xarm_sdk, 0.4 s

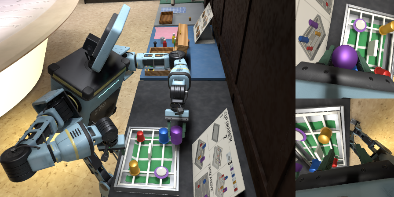R 337 -237 170, -14 21 -97, -84 -54 0, 61. L 526 5 149, 17 -46 -87, -94 -35 0, 57. Base. Camera 870 -750 999, -44 67 -60, 87 50 -7
right.set_servo_cartesian([336.9, -236.9, 170.2, 179.7, 14.8, -57.1])
right.set_gripper_position(472)
left.set_servo_cartesian([526.0, 5.4, 148.8, -179.9, -29.7, -69.7])
left.set_gripper_position(444)
base.move(0.0, 0.0, 0.0)

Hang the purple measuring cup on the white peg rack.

right.set_servo_cartesian([336.8, -237.0, 170.2, 179.7, 14.9, -57.1])
left.set_servo_cartesian([526.7, -110.4, 145.1, -179.8, -29.9, -69.7])
left.set_gripper_position(367)
